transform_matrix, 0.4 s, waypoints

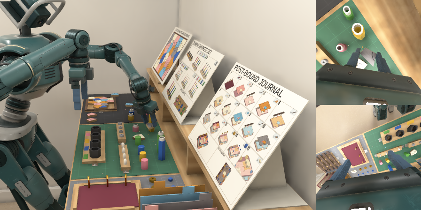R 311 -332 290, 1 0 -100, 0 100 0, 110. L 544 41 69, 23 26 -94, 76 -65 1, 46. Base. Camera 550 -1457 652, 2 95 -31, 100 -1 2
right matrix: -1.000 0.000 0.010 0.311 0.000 1.000 -0.004 -0.332 -0.010 -0.004 -1.000 0.290; gripper: 0.110
left matrix: 0.610 0.758 0.230 0.544 0.712 -0.652 0.260 0.041 0.348 0.005 -0.938 0.069; gripper: 0.046
base: 0.000 0.000 0.000

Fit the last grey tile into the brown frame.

right matrix: -1.000 0.000 0.011 0.311 0.000 1.000 -0.004 -0.331 -0.011 -0.004 -1.000 0.290
left matrix: 0.839 0.456 0.299 0.445 0.428 -0.890 0.155 0.164 0.337 -0.002 -0.942 0.092; gripper: 0.040
